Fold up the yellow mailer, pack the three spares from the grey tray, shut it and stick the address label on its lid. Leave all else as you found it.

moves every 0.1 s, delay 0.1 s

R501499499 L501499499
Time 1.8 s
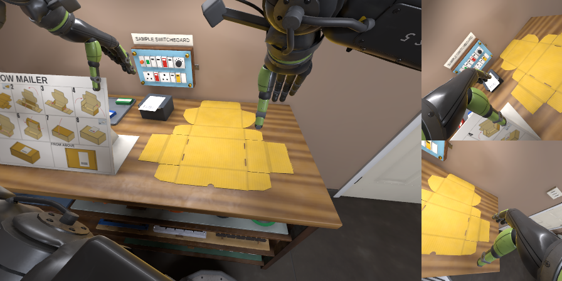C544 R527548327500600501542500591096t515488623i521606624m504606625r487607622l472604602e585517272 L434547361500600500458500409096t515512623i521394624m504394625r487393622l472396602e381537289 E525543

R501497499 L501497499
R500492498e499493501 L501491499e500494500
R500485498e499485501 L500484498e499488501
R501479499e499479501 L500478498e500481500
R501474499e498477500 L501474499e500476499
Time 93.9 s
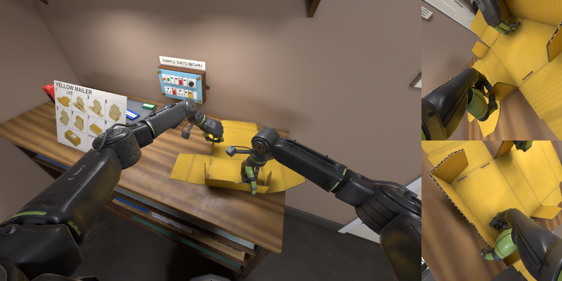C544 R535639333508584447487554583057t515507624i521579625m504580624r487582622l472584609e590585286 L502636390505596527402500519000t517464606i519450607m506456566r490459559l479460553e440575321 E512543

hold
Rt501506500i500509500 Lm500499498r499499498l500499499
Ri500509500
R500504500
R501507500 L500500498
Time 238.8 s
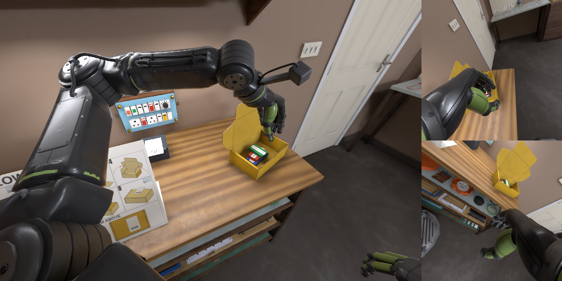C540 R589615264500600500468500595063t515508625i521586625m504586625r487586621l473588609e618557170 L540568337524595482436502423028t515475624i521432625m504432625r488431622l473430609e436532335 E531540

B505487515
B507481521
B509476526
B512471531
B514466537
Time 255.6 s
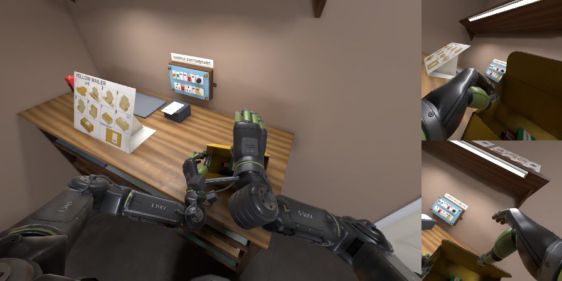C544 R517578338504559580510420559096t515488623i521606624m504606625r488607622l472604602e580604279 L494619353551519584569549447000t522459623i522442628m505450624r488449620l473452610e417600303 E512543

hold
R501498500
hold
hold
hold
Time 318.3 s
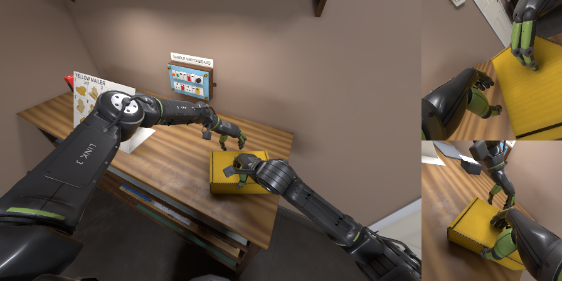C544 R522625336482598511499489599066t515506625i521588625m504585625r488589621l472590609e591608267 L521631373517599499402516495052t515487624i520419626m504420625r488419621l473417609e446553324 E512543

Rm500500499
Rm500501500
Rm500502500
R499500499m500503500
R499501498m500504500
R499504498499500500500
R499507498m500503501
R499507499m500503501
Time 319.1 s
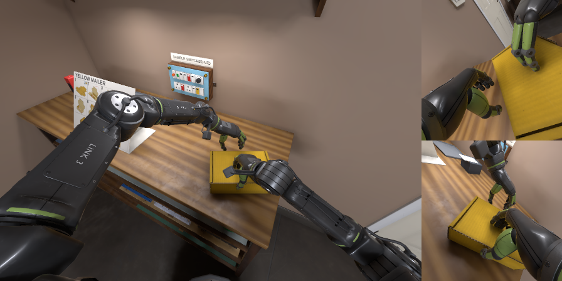C544 R522626336482598511500489599066t515506625i521588625m504587624r488589621l472590609e591608267 L521631373517599499402516495052t515487624i520419626m504420625r488419621l473417609e446553324 E512543

hold
Rm500504502
hold
Rt500501500i500497500m500500502r500497500l500499500 L499499500t500498500i501502500m500502501r500502500l500502500
R500496498t500511500i500488500m500489502r500487500l500488500 L492487505505493497500t500488500i501512500m500511501r500512500l500511500
R500482498i500488500m500488501l500488500 L481470512511484493500i500512500m500512500l500511500
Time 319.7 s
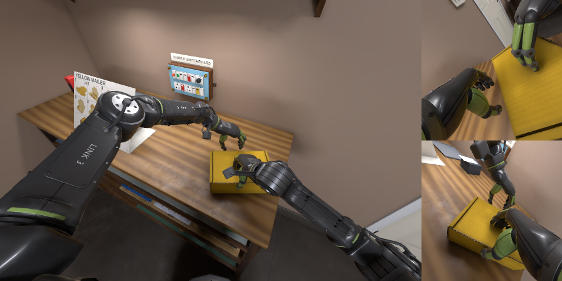C544 R522626337482598512500488599066t515506625i521587625m504586624r488588621l472590609e591609267 L521631374517599499402516495052t515487625i521420626m504420625r488419621l473418609e447553324 E512543

R512470499499493498500t500510500i500488500m500488500r500488500l500489500 L469461511515478490500t500499500i500502500m500501500r500506500l500506500
R531466497499484495500t500508499i500495500m500494499r500495500 L463462504516477489500t500494499i500504499m500502499r500504500l500504500
R545469498499479494500t500503500i500497500m500497500r500497500l500497500 L459466499516477490500t500499500i500502500
R550473503500477494500t500503500i500499500 L458472497516478490500t500494499i500506499m500504499
R551479510500477494500t500502500i500498500m500499500 L458481502516478490500t501491498i500507499m500504500
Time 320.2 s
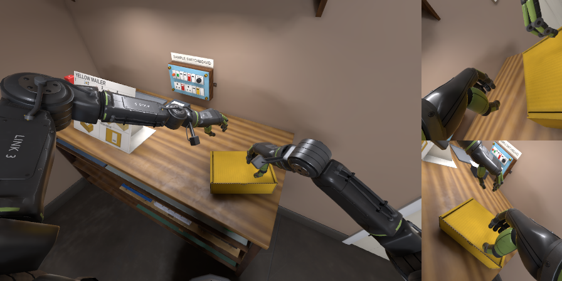C544 R537612336488599506475492596038t515520624i521573625m504573625r488573621l472575609e603598267 L503611379526589537416540463030t515476624i521431626m504430625r488432621l473430609e418541318 E512543

R551486516499477495500t500501500i500499500 L456491511515477490500t500501500i500501500m499500500e460533481
R550493520499478495500t500501500e510486498 L459502522515477490500t500497500i500501500m499500500e477540488
R550497522500478494500e507483504 L466512531516477490500t499503501i500497500m500501500e494545495
R543499519500480494500 L471520535516477490500i500498500e510547503
R535498515501485496500 L476523536516477490500
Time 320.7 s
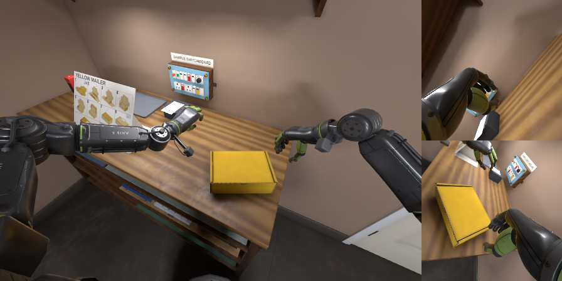C544 R565607346497600500437498577035t515521624i521572625m504572625r488573621l472574609e613586264 L481610392517568571446567448024t515472624i521434625m504432625r488432621l473430609e400558309 E512543

R519499507500491498500 L481521530514481491500
R507499501500496498500 L486517522512485493500
L492510513508490496500
hold
hold
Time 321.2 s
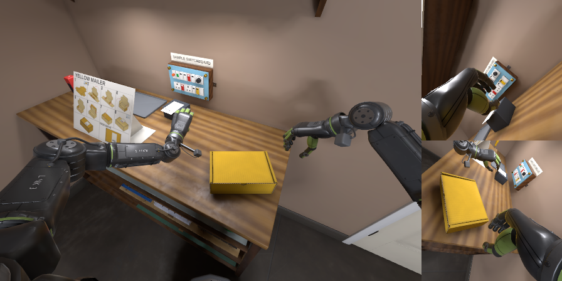C544 R572607349500600500428500569035t515521624i521572625m504572625r488573621l472574609e613582266 L472618405502552586470582451026t515473624i521433625m504433625r488432621l473430609e409576311 E512543

hold
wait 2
L500500500
hold
hold
L501499499
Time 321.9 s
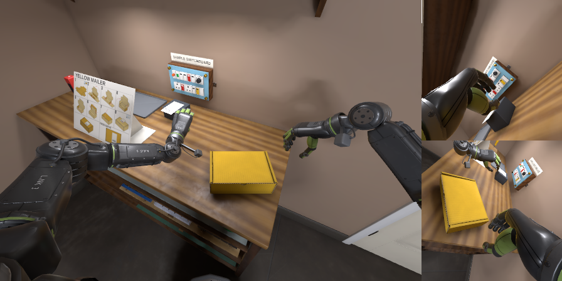C544 R572607349500600500428500569035t515521624i521572625m504572625r488573621l472574609e613582266 L472618405502551586470582451026t515473624i521433625m504433625r488432621l473430609e410577312 E512543

B502505500
B506517500
R498499501500500500500 B512531500
L493502502 B516542500
B519549500
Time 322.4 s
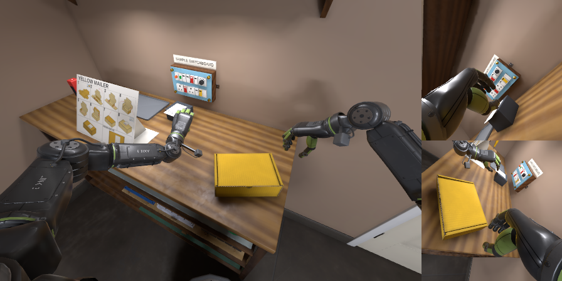C543 R571607350499600500428499569035t515521624i521572625m504572625r488573621l472574609e613582267 L471618406501551586469582452026t515473624i521433625m504433625r488432621l473430609e410577312 E512543

B519551500
B518547500
B515539499
B510527499
B505513500
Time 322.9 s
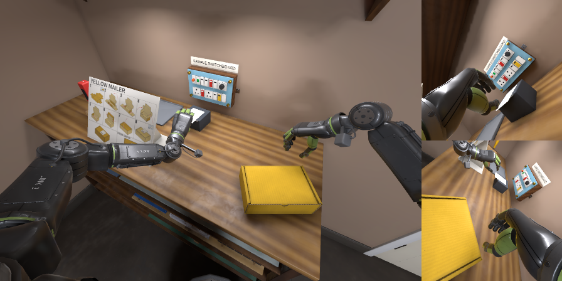C544 R573607348500600500428501569035t515522624i521572625m504572625r488573621l472574609e616582264 L473619405502551586470582451026t515473624i521433625m504433625r488432621l473430609e413577310 E512543

hold
R503499497
hold
hold
hold
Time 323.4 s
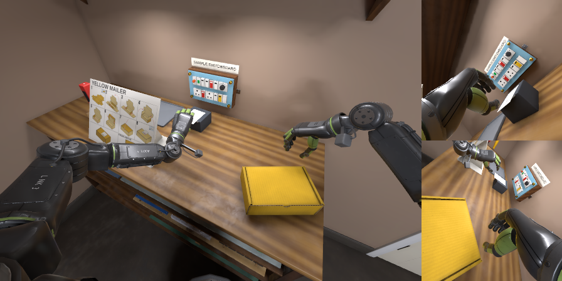C544 R572607349500600500428500569035t515521624i521572625m504572625r488573621l472574609e612582267 L472618405502551586470582452026t515473624i521433625m504433625r488432621l473430609e409577312 E512543

hold
hold
hold
hold
L498508507
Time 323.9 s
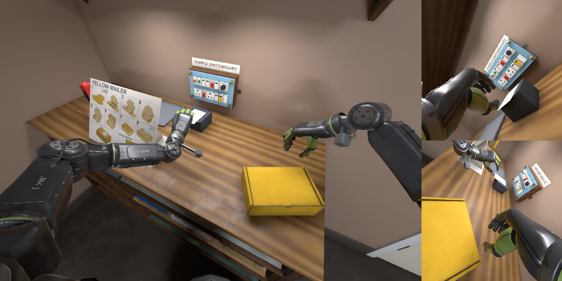C544 R572607349500600500428500569035t515521624i521572625m504572625r488573621l472574609e613582266 L472618405502551586470582452026t515473624i521433625m504433625r488432621l473430609e410577312 E512543

L495517516
L494521519
L494519518
L497512516
L499504514
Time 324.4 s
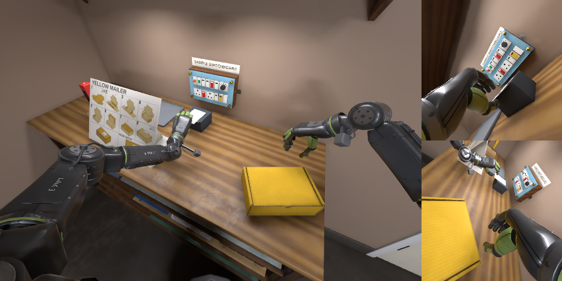C544 R572607349500600500428500569035t515521624i521572625m504572625r488573621l472574609e613582266 L470627413501551586470582451026t515473624i521433625m504433625r488432621l473430609e417582313 E512543

L500500514
L501501513
L501500508
hold
hold
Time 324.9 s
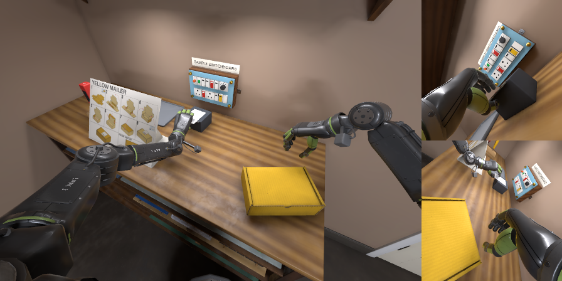C544 R572607349500600500428500569035t515521624i521572625m504572625r488573621l472574609e613582266 L470630421501552586470582451026t515473624i521433625m504433625r488432621l473430609e424584315 E512543

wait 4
L499498498
hold
hold
hold
L500498500t500496500i500504500m500504500r500505500l500505500
hold
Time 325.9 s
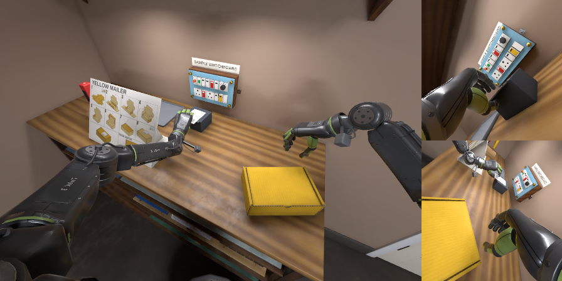C544 R572607349500600500428500569035t515521624i521572625m504572625r488573621l472574609e613582266 L470629421501552586470582451026t515473624i521433625m504433625r488432621l473430609e424584315 E512543

L501499500t500496500i500504500m500504500r500505500l500505500
L501498500t500496500i500504500m500504500r500505500l500505500
L500496499i500504500m500504500r500505500l500505500
L499493498t500496500i500504500m500504500r500505500l500505500
L499492498t500496500i500504500m500504500r500505500l500506500
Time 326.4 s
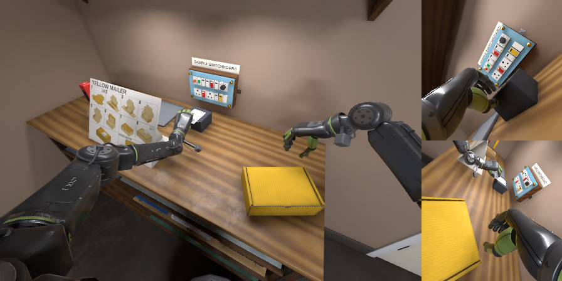C544 R572607349500600500428500569035t515522624i521572625m504572625r488573621l472574609e613582266 L470629421501552586470582451014t515467624i521439625m504439625r488440622l473438609e425584315 E512543

L499491498t500496500i500505500m500504500r500505500l500506500e498493502
L499488496t500496500i500505500m500504500r500505500l500506500
L499485494t500496500i500505500m500504500r500504500
L500482493t500496500i500505500m500504500
L499482492t500496500m500505500
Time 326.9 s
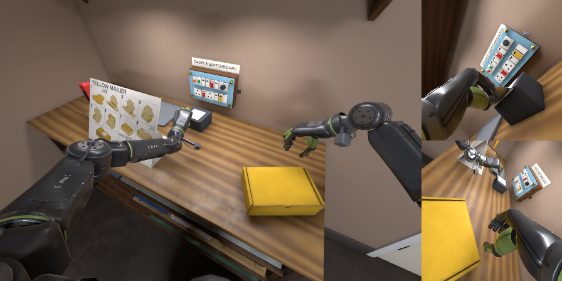C544 R572607349500600500428500569035t515521624i521572625m504572625r488573621l472574609e613582266 L470623420501551586470582451002t515462624i521446625m504445625r488448622l473446610e421580315 E512543

L501479487502501499500t500499500i500501500m499500500r500503500l500501500
L503476481504501498500t501494498i499503499m500500499r500504500l500504500
L503474478505500497500t501490496i499505498m500500499e485491496
L503476480505500497500t501489496i499506497m500502499
L502485488503500498500i500507497m500503499
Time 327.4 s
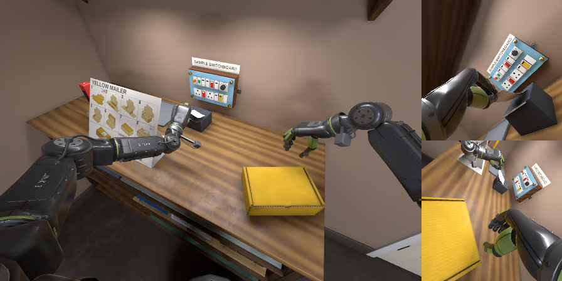C544 R572607349500600500428500569035t515521624i521572625m504572625r488573621l472574609e613582266 L471612413503547588472585455000t515459624i521448626m504447625r488452622l472450610e412575313 E512543

hold
L500499499
Li499507497
L500496499
L501485499
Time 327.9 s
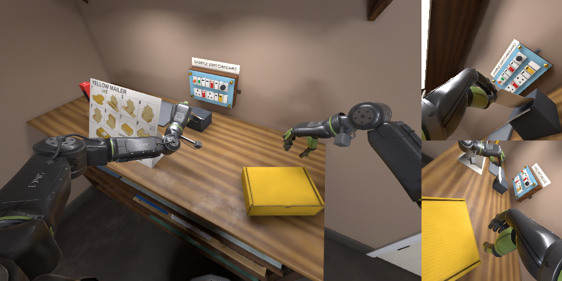C544 R572607349500600500428500569035t515521624i521572625m504572625r488573621l472574609e613582266 L472608410504545589473587458000t515458624i522448625m504448625r488453622l473451610e410574312 E512543

L505473498
L517469493499499500500e503486505
L530470487499498500500e512487509
L538481477500497500500e517496509
L539493470500497501500e519503508
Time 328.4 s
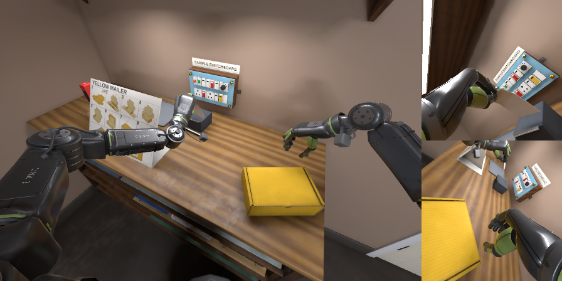C544 R572607349500600500428500569035t515521624i521572625m504572625r488573621l472574609e613582266 L477597408503545589474586457000t514458624i521448625m504448625r488453622l473451610e411569314 E512543

L538500467499498501500e522506508
L538502466499498500500e526507508
L538503466500497500500e529510507
L538502466500497500500e532512506
L539502467499498500500e535512505
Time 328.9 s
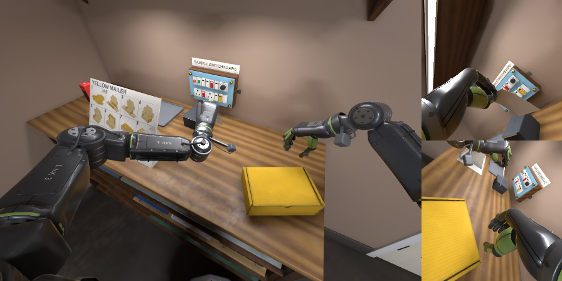C544 R572607349500600500428500569035t515521624i521572625m504572625r488573621l472574609e613582266 L500595390498546589476586455000t514458624i521448625m504448625r488453622l473451610e423572318 E512543

L540501468499498500500e538510504
L540501468500498501500e540510502
L539501469500498501500e543509500
L539501469499497500500e545509497
L539501470499497500500t501492497m501503498e545509494
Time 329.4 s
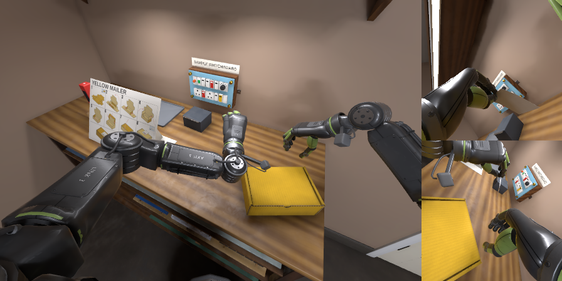C544 R572607349500600500428500569035t515521624i521572625m504572625r488573621l472574609e613582266 L522596373494547588477585453000t514458624i521448625m504448625r488453622l473451610e444578320 E512543

L532500474e538507493
L523499481500499500500e527504494
L511499490
L502500497
hold
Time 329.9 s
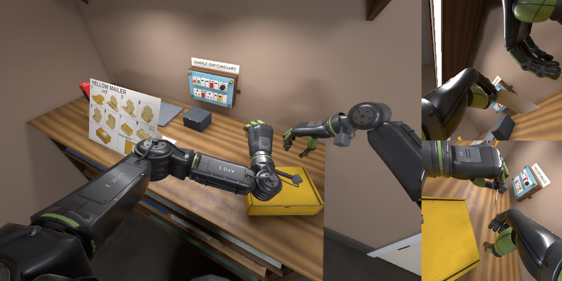C544 R571607349500600500428500569035t515521624i521572625m504572625r488573621l472574609e612582267 L537597362491548588478585452000t515458624i521448625m505448624r488453622l473451610e461581317 E512543

hold
hold
hold
B499498501
B497492505
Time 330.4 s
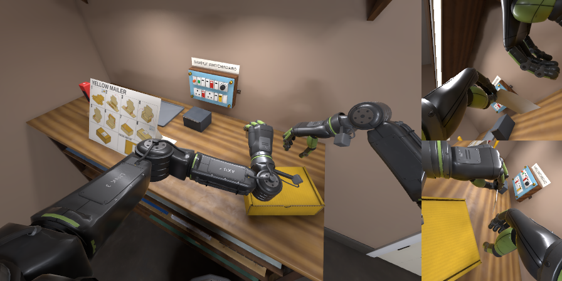C544 R571607349500600500428500569035t515521624i521572625m504572625r488573621l472574609e612582267 L538597362491548587478585452000t515458624i521448625m505448624r488453622l473451610e461581317 E512543

L499498498 B493484511
B489476518
B485468523
B482461527
B480454531
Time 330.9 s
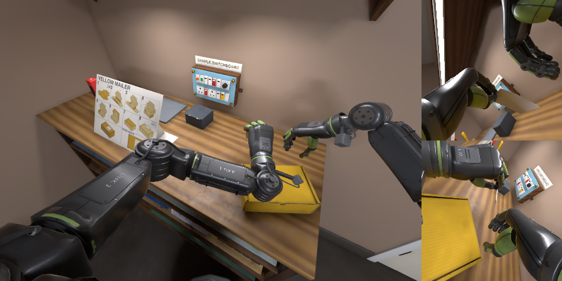C544 R572607348500600500428500569035t515522624i521572625m504572625r488573621l472574609e615582265 L538597361491548587478585452000t515458624i521448625m505448624r488453622l473451610e463581315 E512543

B479450535
B477446538
B476443540
B475441541
Lt502492498m500503499 B475441540
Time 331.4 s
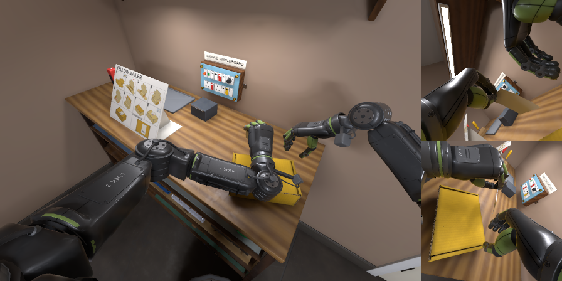C544 R572607349500600500428500569035t515522624i521572625m504572625r488573621l472574609e613582266 L538597362491548587478585452000t515458624i521448625m505448624r488453622l473451610e461581317 E512543

B475441540
B476444539
B478448536
B480453533
B482458530
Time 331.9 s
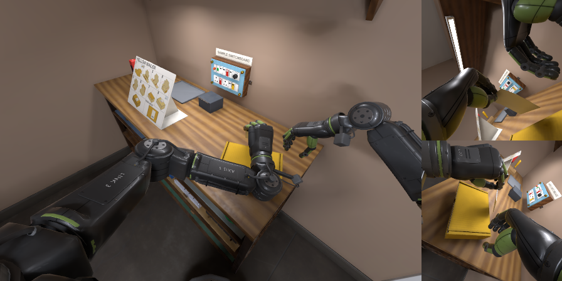C543 R571607349500600500428500569035t515521624i521572625m504572625r488573621l472574609e612582268 L537597362491547588478585452000t515458624i521448625m505448625r488453622l473451610e460581318 E512543

B484465525
B487472519
B491480514
B495488509
hold
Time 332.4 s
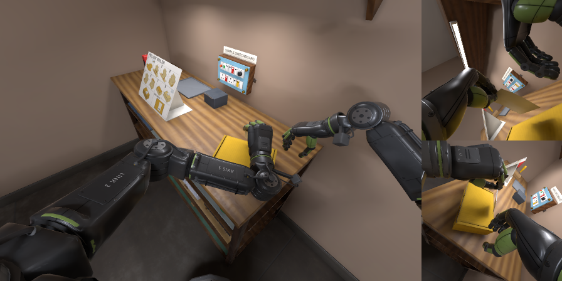C543 R571607349500600500428500569035t515521624i521572625m504572625r488573621l472574609e612582268 L537597362491548588478585452000t515458624i521448625m505448625r488453622l473451610e460581318 E512543

hold
hold
hold
hold
hold
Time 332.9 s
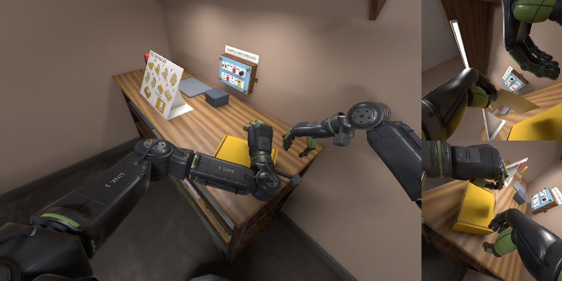C544 R571607349500600500428500569035t515522624i521572625m504572625r488573621l472574609e613582266 L537597362491548587478585452000t515458624i521448625m505448625r488453622l473451610e461581317 E512543

Lm500504498
hold
hold
hold
L500509500499494497500
